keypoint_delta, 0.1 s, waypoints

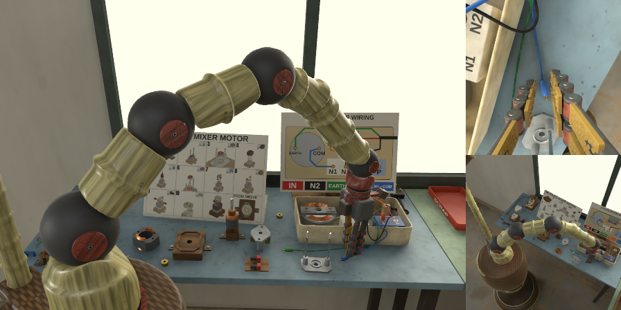R 330 749 917, 1 100 0, 34 0 -94, 21. Base. Camera 792, -1 44 90, 100 2 0

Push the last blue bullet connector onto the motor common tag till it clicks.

R499510499503500501502500501 B500501500
